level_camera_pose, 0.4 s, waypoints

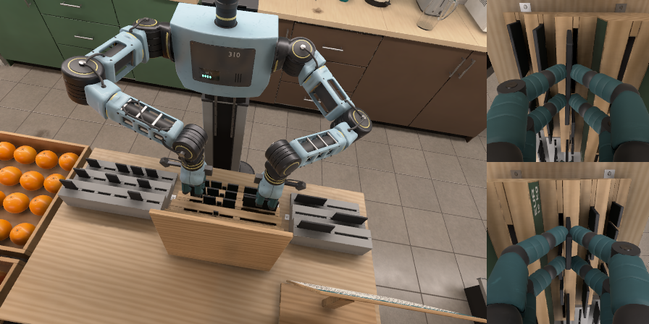R -81 741 414, 0 100 0, 14 0 99, 0, tips 19 -7 131, 19 10 131, -19 8 131, -19 -8 131. L 132 739 383, -5 100 1, -14 0 -99, 0, tips 19 9 130, 19 -8 130, -19 -8 131, -19 8 131. Base. Camera 1754, 7 82 57, 100 -9 0
R480685354500600500514500599000t500500500i500500500m500500500r500500500 L533685346495600501486500401000t500500500i500500500m500500500r500500500 B500500500

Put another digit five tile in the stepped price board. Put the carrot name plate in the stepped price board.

R479686351500600500514500599000t500511494i500481490m500482490r500518491 L533685344490599501487500401001t500491496i500516492m500519490r500481490
